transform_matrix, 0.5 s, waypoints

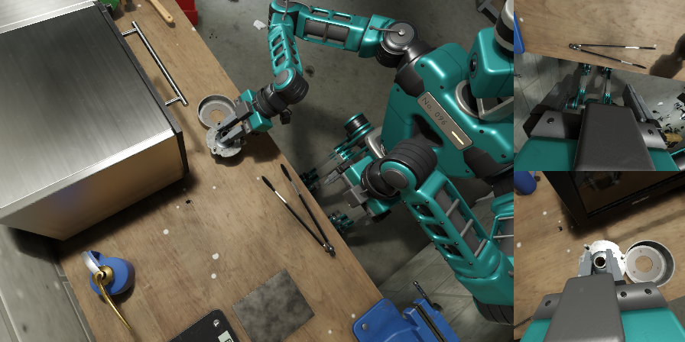R 523 -275 96, 66 -16 -73, -23 -97 0, 24. L 409 25 197, 0 0 -100, 0 -100 0, 94. Camera 732 3 776, -31 -21 -93, -83 54 15
right matrix: 0.711 -0.230 0.664 0.523 -0.170 -0.973 -0.155 -0.275 0.682 -0.003 -0.731 0.096; gripper: 0.024
left matrix: 1.000 0.000 -0.001 0.409 0.000 -1.000 -0.001 0.025 -0.001 0.001 -1.000 0.197; gripper: 0.094

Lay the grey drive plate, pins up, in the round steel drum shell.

right matrix: 0.703 -0.276 0.656 0.488 -0.204 -0.961 -0.185 -0.364 0.682 -0.004 -0.732 0.092; gripper: 0.000
left matrix: 1.000 -0.001 0.000 0.409 -0.001 -1.000 0.000 0.025 0.000 0.000 -1.000 0.197
